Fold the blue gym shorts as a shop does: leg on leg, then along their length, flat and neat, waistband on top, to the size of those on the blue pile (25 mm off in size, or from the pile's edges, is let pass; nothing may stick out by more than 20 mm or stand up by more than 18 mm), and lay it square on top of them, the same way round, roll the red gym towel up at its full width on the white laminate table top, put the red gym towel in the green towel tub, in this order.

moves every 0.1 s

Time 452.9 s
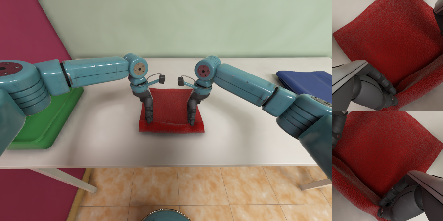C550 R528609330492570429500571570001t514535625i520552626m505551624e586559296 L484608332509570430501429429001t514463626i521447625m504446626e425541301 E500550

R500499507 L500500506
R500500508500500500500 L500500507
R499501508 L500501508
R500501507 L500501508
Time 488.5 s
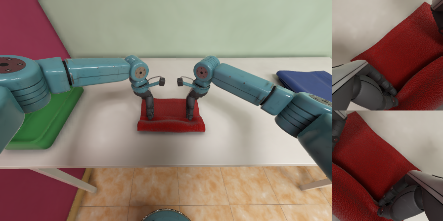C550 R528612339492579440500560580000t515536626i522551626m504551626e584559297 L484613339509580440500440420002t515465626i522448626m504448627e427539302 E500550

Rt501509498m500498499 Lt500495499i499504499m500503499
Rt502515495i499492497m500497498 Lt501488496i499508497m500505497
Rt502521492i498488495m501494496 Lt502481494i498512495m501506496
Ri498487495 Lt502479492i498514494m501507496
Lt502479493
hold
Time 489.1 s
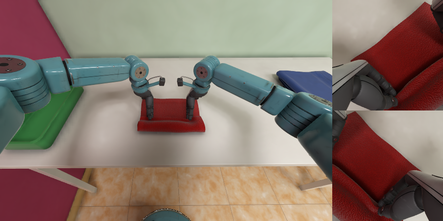C550 R528612339492579440500560580000t515538625i522549625m505551626e584559297 L484613339509580440500440420001t514464625i520448626m504449626e427539302 E500550

Rt502520493
hold
R500499499501500500500 L500499499
R500498499502500500500 L500498499501500500500
R500497497503500500500t502520493 L500496498503499500500
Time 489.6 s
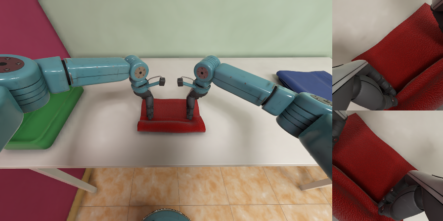C550 R528612338492580441500559581000t515539625i521545624m505552626e585558297 L484612339509580441500440420001t514464625i520448626m504448626e426539302 E500550

R500496496503500500500 L500495496504499500500
R500495495505500500500 L499495494505500500500
R501496494506500500500 L499496493506500500500
R500497492507500500500 L500496493507500500500
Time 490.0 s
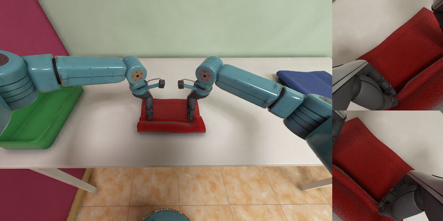C550 R528610336492585448500552585000t514539625i521546624m505552626e589558295 L484610337509585448501448415001t514464625i520448626m504448626e422536301 E500550

R500497491508500500500 L500497492508500500500
R500498491509500500500e514498494 L500498491509500500500
R500499491509500500500 L500499491509500500500
R500500492508500501500 L500501492508500500500
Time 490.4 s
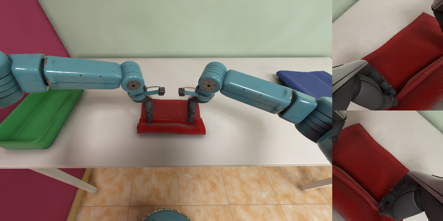C550 R528610333492591460500541591000t514539625i521545624m505552626e595558293 L484610334509591459501459409001t514464625i520448626m504448626e418533300 E500550

R500502493506500501500 L500502494506500500500
R500502495505500500500 L500502495505500500500e498495499
R500502497504500500500 L500501497504500500500
L500501498
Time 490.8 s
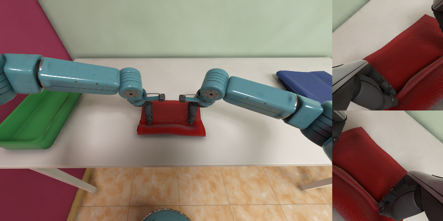C550 R528611332491594466500534594000t514539625i521546624m505552626e598559291 L484611332509594466501466406001t514464625i520448626m504448626e416532299 E500550

hold
hold
R500500499
hold
hold
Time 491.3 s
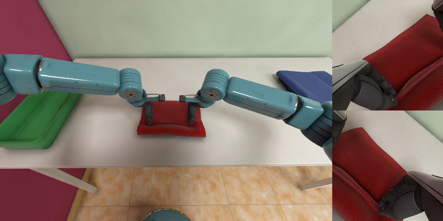C550 R528611331491594466500534594000t514539625i521546624m505552626e598560291 L484611332509593466501465406001t514464625i520448626m504448626e416532299 E500550

R500499501502500500500 L500498500502500500500
R500497501503500499500t502514495i499496498m500496498 L500496500504500500500t502484495i500511496m500505497
R500496501504499499500t501503498i500507501m500503499 L500496501505500500500t501494498i501500499m500497499
R500495501504499500500t501502499m500501499 L500496501505500500500t501496499i501497499
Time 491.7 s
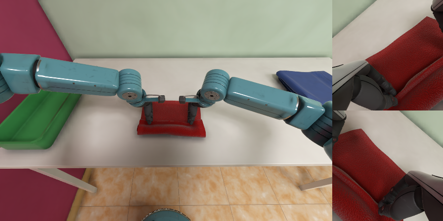C550 R528610332492595469499531595000t514539625i521546624m504553626e598559291 L484610332509595470501470405002t515464625i521447626m504447626e415531299 E500550

R500496503504500500500t501496500i501512502m500506500 L500496502505500501500t501503499i500492499m500492499
R500496504505500500500t502500500i500508500m500502500 L500496503505500501500t500501499i500497499m500498499
R500496504505500500500t502495500i500512500m500506500 L500496504505500500500t500507500i500493500m500494500
R500496505505500500500t500500499i500507500m499500500 L500496505505500500500t500503500i500497500m500498500
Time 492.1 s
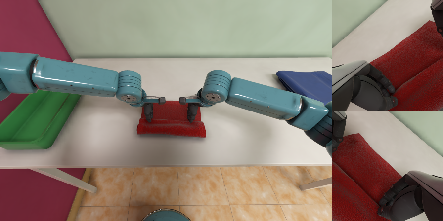C550 R528608333492597476499524597004t515537625i521555625m504557625e599559290 L484608334508597477501477403009t515465624i521441625m504441625e415530298 E500550

R500496509505500500500t500495500i500507500m500505500 L500496509505500500500t500508500i500493500m500493500
R500497513506500500500t500498500i500502500m500502500 L500497514505500500500t500502500i500498500m500498500
R500497516506500500500t500492500i500506499m500507500 L501497518506500500500t500506500i500494500m500494500
R500497518506500500500t500497500i500501500m500502500 L501497521506500500500t500503500i500498500m500497500
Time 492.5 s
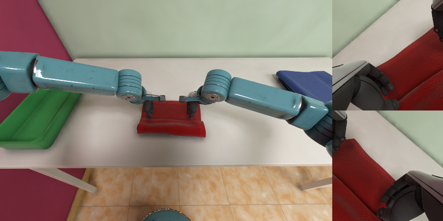C550 R528607339492598484499516599014t515533624i521562625m504562625e599559291 L484607339508598485501485401021t515471624i521435625m504435625e415530299 E500550

R500497518506500500500t500493500i500506500m500506500 L501497521506500500500t500504500i500496500m500496500
R500498517506500500500t500495500i500505500m500505500 L501499521505500500500e506499502
R501501517506500500500 L501501521506500500500
R501504516506500500500 L501503522506500500500
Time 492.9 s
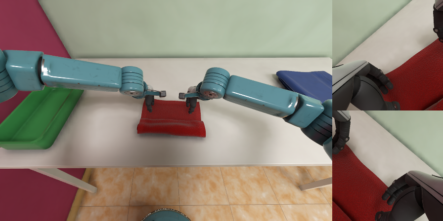C550 R528606347492599492499508600027t515526624i521568625m504568625e597559291 L485606349508599493501493400028t515474624i521432625m504432625e418531300 E500550

R501508516506500500500t500499500 L501508521505500500500
R501511516506500500500 L501510522505500500500
R501512514505500500500 L502512519506501500500
R500511512505500500500 L502512516506500500500
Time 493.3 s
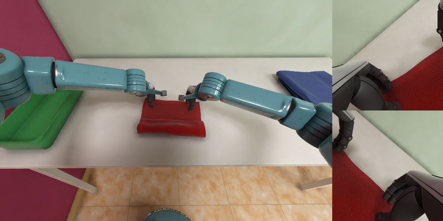C550 R528610353492600500499500600028t515525624i521569625m504569625e596561291 L485610358508600500500500400028t515475624i521431625m504432625e421535301 E500550

R500510508505500500500e499503499 L501511511505500500500
R500509504 L500508506
R501507502 L500507502
R500507501 L500506501
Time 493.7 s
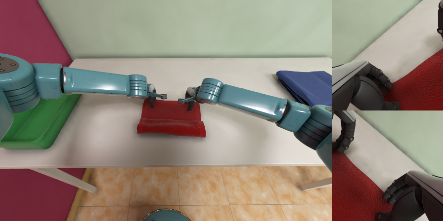C550 R528614356492600504499495600028t515525624i521569625m504569625e595563291 L486614361508600505500505400028t515475624i521431625m504432625e423539301 E500550

R500506501 L500506501
R500504501 L500505501
R500503500
hold
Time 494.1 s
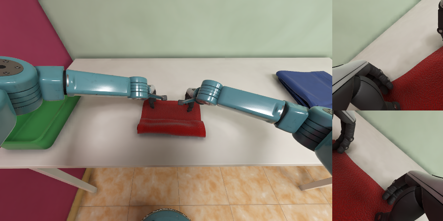C550 R528616357492600505499495600028t515525624i521569625m504568625e595563291 L486616362508600505500505400028t515475624i521431625m504432625e423540301 E500550

hold
R500502502 L500502502
R500502505 L499502504
R500502509 L499501507t501500500m500499501e503498501
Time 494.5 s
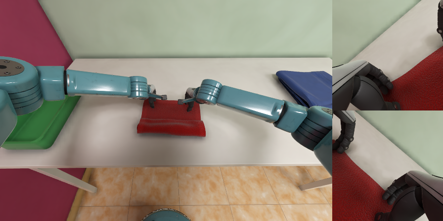C550 R528616358492600504499495600029t515525624i521569625m504568625e595563291 L486616363508600505500505400029t515475624i521431625m504432625e423540301 E500550

R500502511m500501500 L499501509e505498502
R499502513 L499502511
R499502515 L499501511
R499502516 L499501512
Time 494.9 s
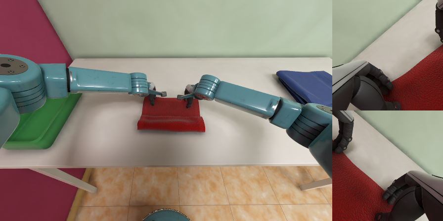C550 R528615363492600504499496600029t515525624i521569625m504568625e592563293 L485615367508600505500505400029t516475624i521431625m504432625e425539302 E500550

R499502516m500502501 L499502513
R499502516 L499501513
R499502515 L499501512t499500501
R499502515m501501501 L499501512
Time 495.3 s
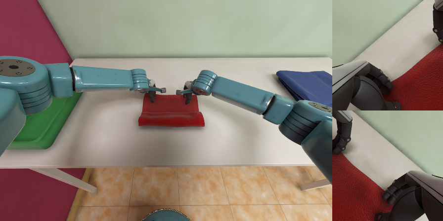C550 R527615369492600504499496600029t515525624i521569625m504569625e588562295 L485615372508600504500504400029t515476625i521431625m504432625e428540302 E500550

R499502516 L499501512m500498500
R499502516t500501500 L499502513
R499502516e489495505 L499502512
R499502514m499502500 L499502511t500499499
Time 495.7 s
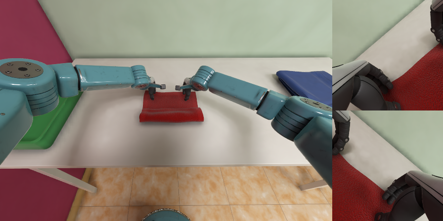C550 R527615376492600504499496600029t515525624i521569625m505568626e583561297 L484615377508600504500504400030t515476625i521431625m504431625e431542303 E500550

R499502512500500500500 L499502510
R500502510 L499502508
R500502507 L499502505
R500502504 L500501503
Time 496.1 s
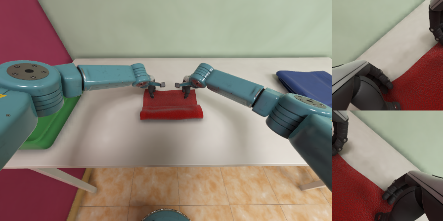C550 R527615379492600504499496600029t515525624i521569625m504569625e579560298 L484615380508600504500504400029t515475624i521431625m504431625e433543303 E500550

Lm500500501
hold
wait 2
R501499500494500500500 L500499499494500500500
R502497499489500500500 L501496497489499499500m500500499
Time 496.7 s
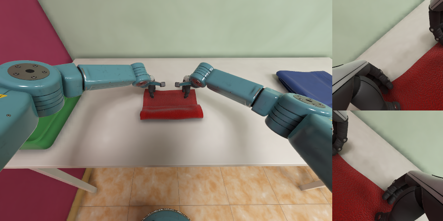C550 R527615379492600501499499600029t515525624i521569625m504570625e578559299 L484615379508600502501502400029t515475624i521431625m504431626e434543303 E500550

R502495498487500500500 L502495495486500499500
R501494497487500501500m500500501 L502494494486500500500
R500494495486500501500t500499500m500499500 L501494493486500500500
R500495494487500500500 L501495491487500499500
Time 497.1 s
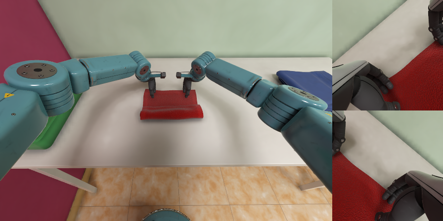C550 R527613377491598482499518598029t515525624i521569625m504570626e572555301 L484613376509598481501481402028t515475624i521431625m504431625e439543303 E500550

R500496492489500500500 L500496489489500499500
R500495489490500500500 L500496487491500500500
R500496486491500500500 L500496485491500500500e500494500
R500497484492500500500 L500497484491500500500e498493500
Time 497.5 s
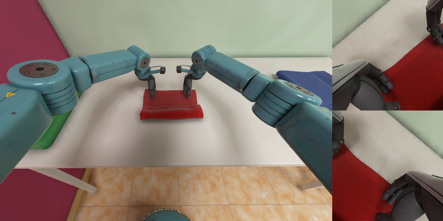C550 R527611372491594467499533594029t515525624i521569625m504569626e569553302 L485611370510594467501467406029t515475624i521431625m504431625e440542303 E500550

R501497482492500500500 L499497483492500500500
R501498481491500500500 L500498482492500501500
R500498483491500500500 L500498483491500500500
R500499484491500500500 L500499485491500500500
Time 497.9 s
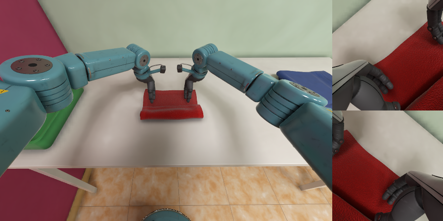C550 R528610364491589456499544590029t515525624i521569625m504569626e571553302 L485609362509589456501456410029t515475624i521431625m504431625e438540303 E500550

R500500486493500500500 L500500487493500500500
R500501488494500499500 L500501488494500500500
R500502489494500499500 L500501488494500500500
R500502489495500500500 L500502489495500500500
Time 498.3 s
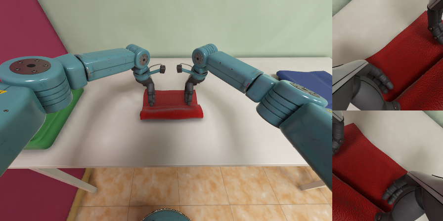C550 R528610358492585448499553585029t515525624i521569625m504569626e572554301 L485609357510585448501447415029t515475624i521431625m504431625e438541303 E500550

R500502490495500500500 L500502490495500500500
R500502491495500500500 L500503491495500500500
R499503492495500500500 L500503492495500500500
R500504493495500500500t500502500i500499500m500498500 L500503493495500500500t500499500i500502500m500502500
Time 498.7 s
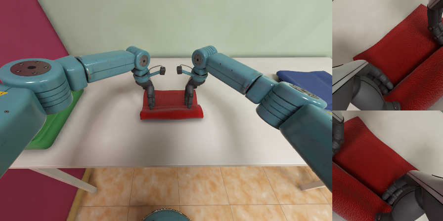C550 R528611354492581442499559581029t515525624i521569625m504569625e572554301 L485610352510581442501441419029t515475624i521431625m504431625e437542303 E500550

R500503495t500504499i500498499m500498499 L500503495t500497500m500501500
R500502498500500500500t500502500i500499500m500498500e503498500 L500503498500500500500t500499500
R500502499t500502500m500499500 L500502499t500499500
R501502499502500500500t501507499i500496500m500498500 L500502499502500500500t500495499i500504499m500502500
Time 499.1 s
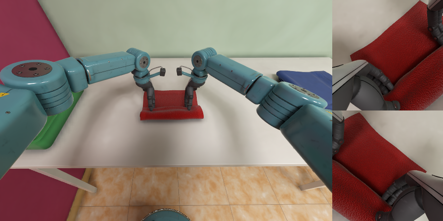C550 R528612352492580440499560580025t515527624i521567625m504567625e572554301 L485611351510580440501440420025t515473624i521433625m504432625e437542303 E500550

Rt501513497i500492498m500495499 Lt500496500i500504500m500504500
R500502500502500500500t501514496i499491497m500494498 L500501500502500500500i500504500
Rt501510497i499493498m500495498 L500502500t500498501i500503501m500504501
R500502499501500500500i500495499m500496499 L500502499501500500500t500497500i500504500m500504500
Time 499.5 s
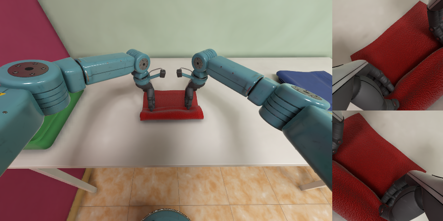C550 R528612352492581442499558582004t516541621i520559623m504561624e574555301 L485612351510581442501442419017t515469624i521438625m504436625e436542303 E500550

R500502499501500500500t500503499 L500502499501500500500t500496500i500505500m500505500
R500502499502500500500t500504499 L500502500502500500500t500496500i500506500m500505500
Ri500496499m500498500 L500501500t500496500i500505500m500505500
Rt500505499 Lt500496500i500506500m500505500
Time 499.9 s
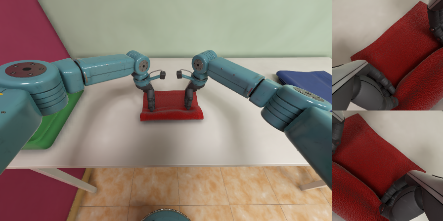C550 R528613352492582444499556583002t517541621i521558623m504559623e575556300 L485613351510582444501444417007t516465624i521444626m504442625e434542303 E500550

Ri500495499m500498500 Lt499495500i500506500m500505500
Rt500505499m500498500 Lt500495500i500507499m500505500
Rt500506498i499494498 Lt500494500i500508498m500506500
Ri499494498m500497499 Lt500496499m500507499
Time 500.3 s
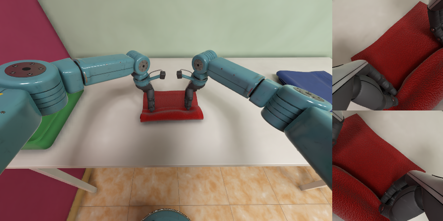C550 R528613352492582444499556583001t517542622i521558624m504558624e575556300 L485613351510582444501444417002t515464626i522448626m504446627e434542303 E500550

Rt500507498i499493498 Lt500493499i499504499m500503499
Lt501486496i498507497m500505497
Lt501479493i498510496m501506496
Rm500497500 Lt502478492i499510496m501508496
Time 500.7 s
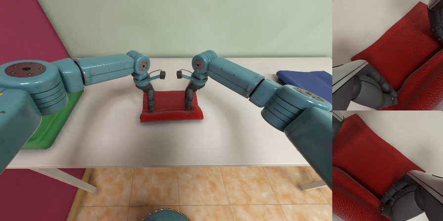C550 R528613352492582444499556583001t516542622i520558624m504557624e575556300 L485613351510582444501444417000t514462625i521455624m504448626e434542303 E500550

Rt500508497
Ri500492498
L500500500501500500500
Rt500509497m501497499 L500497500507500500500t502485494i498503498m500504497
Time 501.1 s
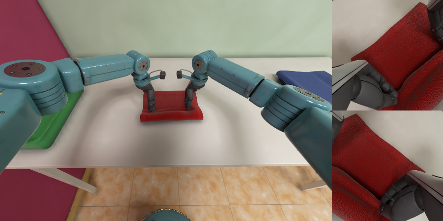C550 R528613352492582444499556583000t517541622i521557625m504556624e575556300 L485613351510583445501445417000t514461625i523455624m504448626e434542303 E500550

Ri500492497 L499494499515500501500t501496498i499494501m500498499
Rm500496499 L499493498519500501500t501505499i499487501m500493499e474480496
L499494498520500500500t501500500i500493501m500500499
Rt500510496m500496498 L500495498520500500500t501505500i499490501m500496499
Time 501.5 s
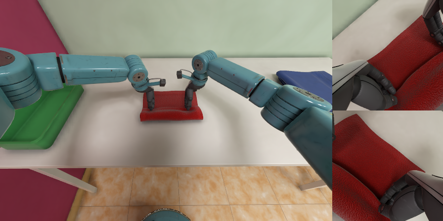C550 R528613352492582444499556583000t517541623i521557625m504555625e575556300 L484611351509595470501470405002t515462624i522445625m504444625e424536302 E500550

Ri499491497 L500497498520500500500t500503500i499495501m500498500
L501498499516500500500t500508500i500491500m500492500
L501500500512500500500t500502500i500499500m500498500
L500502502507500500500t500506500i500495500m500494500
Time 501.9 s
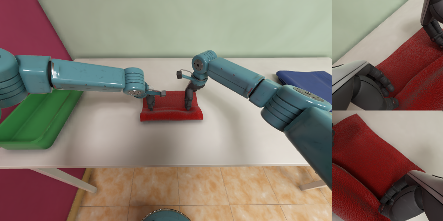C550 R528613352492582444499556583000t517541623i521557625m504555624e575556300 L485610352508599491501491400014t515467624i521439625m504439625e420534300 E500550

L499505502503500500500t500502500i500499500m500498500
L500506502501500500500t500508500i500493500m500493500
L500506501501500500500t500506500i500494500
L500505501502500500500
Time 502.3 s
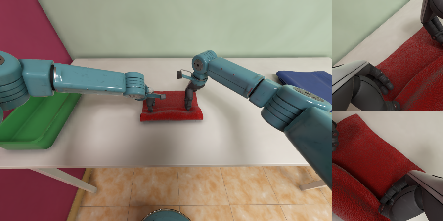C550 R528613352492582444499556583000t517541623i521556625m504555624e575556300 L485612353509599494501494400028t515475624i521432625m504432625e420535300 E500550

L500505500502500500500
L500505500502500500500
L500505500502500500500
hold
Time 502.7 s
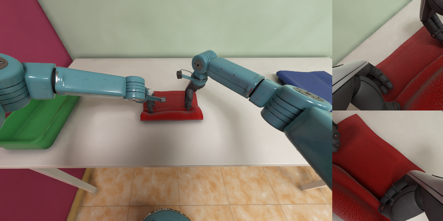C550 R528613352492582444499556583000t517541623i521556625m504555624e575556300 L485614353509600497501497400030t515476624i521431625m504431625e419537300 E500550

L500502499501500500500
hold
hold
L500501499498500500500t500499500i500502500m500502500
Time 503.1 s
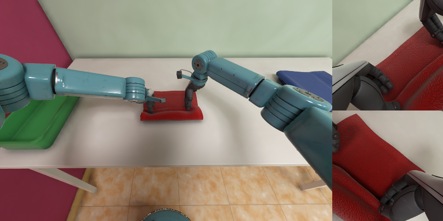C550 R528613352492582444499556583000t517541623i521556625m504555624e575556300 L485614352509600497501497400029t515475624i521431625m504431625e419537300 E500550

L500502498497500500500t500497500m500501500
L500502498497500500500t500499500i500502500m500501500
L500502497497500500500t500499500i500502500e502496501
L500501497497500500500t501495499i500505499m500502500
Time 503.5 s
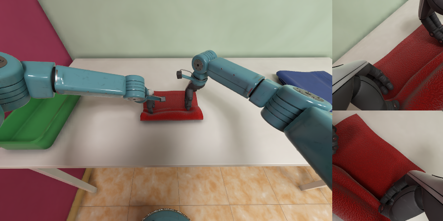C550 R528613352492582444499556583000t517541623i521556625m504555624e575556300 L485614351509599493501493400024t515472624i521433625m504433625e420536300 E500550

L500501498496500500500t500498501i500505500m500504500
L500501498495500500500t500499501m500504500
L500501498495500500500t500498501i500503500m500504500
L500501499495500500500t500499500i500501500m500502500
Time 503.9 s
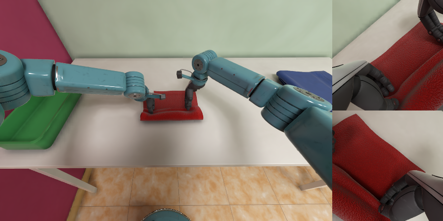C550 R528613352492582444499556583000t517541623i521556625m504555624e575556300 L485614350509599486501486401015t516468624i521439625m504437625e420535300 E500550

L500501499494500500500t500495499i500504499
L500501498494500500500t500490497i500508498m500504499
L500500498495500500500t501487496i499510497m500505498
L500500499495500500500t501489496
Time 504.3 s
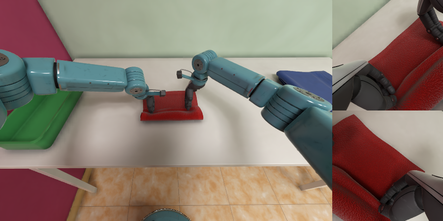C550 R528613352492582444499556583000t517541623i521556625m504555624e575556300 L485614349509597478501478403002t516460622i521445624m504441624e421535301 E500550

L500500500495500500500t501491497i500506498m500503499
L500501500496500500500m500503499
hold
Li500504499
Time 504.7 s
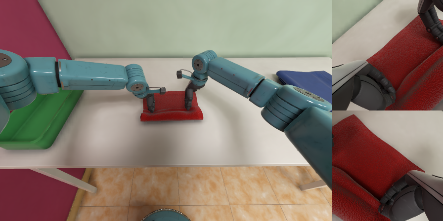C550 R528613352492582444499556583000t517541623i521556625m504555624e575556300 L485614349509596473501473404000t516457621i521447624m504442624e422536301 E500550

Lt500495498m500503499
L500500500
Lt500494498i499505498
Lm500503500
hold
Li500506498
Lt501493498
Lm501503499
Li499506498
R500499500499500500500t499506498i500494498m500499500 L500499500496500500500t500497499i499503499m500501499
R500498500498500500500t499498501i500500499m500503501 L500497501491500500500t500505501i500497500m500498500
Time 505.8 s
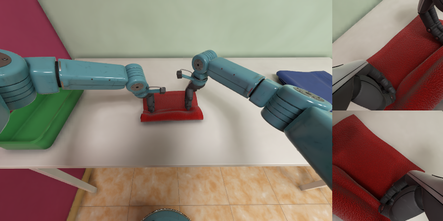C550 R528613352492582444499557582000t517541623i521557625m504555624e575556300 L485614349509595471501471404000t516456622i521448624m505445624e422536301 E500550

R500497500498500500500t498493502i500503501m500505501 L500496501489500500500t499510502i500493501m500495501
R500497499498500500500t498492502i500504501m500506501 L500496501489500500500t500510502i500493501
R500497498t499492501i500505501m500505500 L500496501489500500500t500508502i500494501m500496501
R500497499499500500500t500497500i500502500m500502500 L500496501489500500500t500505501i500496501m500497501
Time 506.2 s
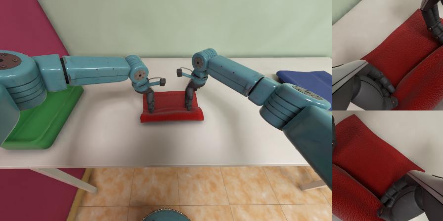C550 R528612352492581441499559581012t515533625i521561626m504561625e574555301 L485612349509589456501456410012t515466624i521440625m504440625e427537302 E500550

R500497499498500500500t500496500i500503500m500503500 L500497501489500500500t500504500i500496500m500496500
R500497498t500498500i500502500m500502500 L501497500489500500500i500498500
R500497498t500495500i500505500m500505500 L500497499491500500500t500504500i500496500m500496500
R500497498501500500500t500498500i500502500m500502500 L500496499495500500500
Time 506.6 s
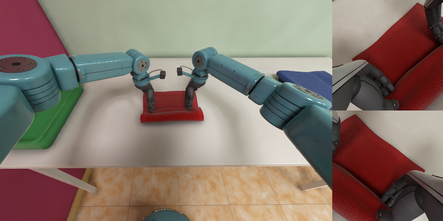C550 R528610351492580440499560580018t515530624i521563626m504563625e574554301 L485611348509582444501444417019t515470624i521437625m504436625e432540303 E500550

R500496497504500500500t500494500i500506500m500506500 L500496498500500500500t500506500i500494500m500494500
R500496495506500500500t500498500i500502500m500502500 L500496496505500500500t500503500i500498500m500498500e490489499
R500496493507500500500t500493500i500507500m500507500 L500496494508500500500t500507500i500493500m500494500
R500496493507500500500t500498500i500501500m500501500 L500496493508500500500t500503500i500498500m500498500
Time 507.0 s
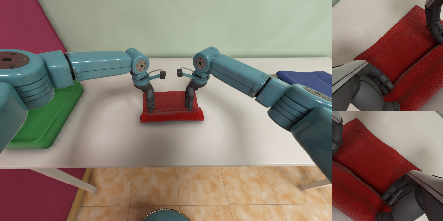C550 R528609349492584446499554584029t515525624i521569626m504569625e580555299 L485609347509584447501447415030t515476624i521431625m504431625e429537303 E500550

R500497494508500500500t500493500i500506500m500506500 L500497494508500500500t500507500i500493500m500493500
R501498495509500500500t500498500i500501500m500501500 L499498495508500500500t500502500i500498500m500498500
R500500495510500500500t500496500i500504500m500504500 L499499495510500500500t500503500i500497500m500497500
R500501496512500500500t500499500i500501500m500501500 L500501495512500500500t500501500
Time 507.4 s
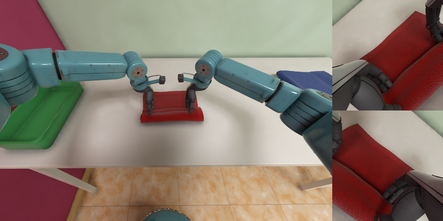C550 R528608348492590458499542591038t515520624i521573626m504573625e587556297 L485608345509591459501458409040t515480624i521426625m504426625e423533301 E500550

R500503496513500500500t500499500i500502500m500502500 L500502496513500500500
R500504496513500501500i500500499m501500500 L501503496513500500500t500499500i500501500m500501500
R500505496513500501500m500499500 L500505497513500500500
R500506497513500500500t500501500i500499500 L500506497513500500500t501500500m500501500
